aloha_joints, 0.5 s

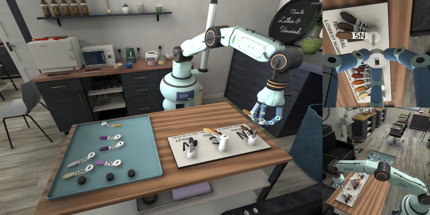R joints -11 55 42 -1 78 48, 666 125 160, 0 -1 -100, 80 -60 0, 25, tips 0 -19 146, 18 11 146, -18 11 146. Torso joints 309. Base. Camera 1091 -395 567, -83 16 -53, 21 98 -3
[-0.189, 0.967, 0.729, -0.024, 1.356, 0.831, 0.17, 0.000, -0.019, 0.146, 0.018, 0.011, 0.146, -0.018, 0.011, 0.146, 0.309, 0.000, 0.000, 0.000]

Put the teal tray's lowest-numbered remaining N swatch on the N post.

[-0.189, 0.941, 0.826, -0.025, 1.284, 0.815, 0.07, 0.000, -0.003, 0.138, -0.001, -0.001, 0.135, 0.001, 0.000, 0.136, 0.309, 0.000, 0.000, 0.000]
